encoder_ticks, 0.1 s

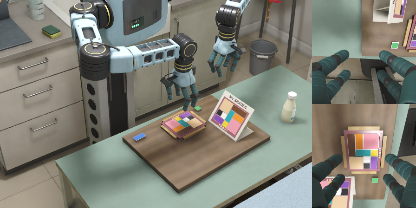R joints 90 37 -95 114 -92 86 84, 406 -92 145, 0 0 -100, -99 13 0, 64, tips 19 -40 131, 19 40 131, -19 40 131, -19 -40 131. L joints 101 45 -101 117 -84 84 -26, 409 133 175, 0 0 -100, -13 -99 0, 45, tips 18 31 131, 19 -31 131, -19 -31 131, -19 30 131. Torso joints 636. Base. Camera 1294 -1113 1154, -56 56 -61, 71 71 0
3076,2475,972,3344,1005,3023,3003,64,19,-40,131,19,40,131,-19,40,131,-19,-40,131,3201,2561,898,3380,1090,2998,1747,45,18,31,131,19,-31,131,-19,-31,131,-19,30,131,636,0,0,2048

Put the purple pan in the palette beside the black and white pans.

3088,2486,978,3343,1021,3034,2989,65,19,-40,131,19,41,131,-19,40,131,-19,-40,131,3202,2560,898,3380,1090,2999,1747,45,18,31,131,19,-31,131,-19,-31,131,-19,30,131,636,0,0,2048
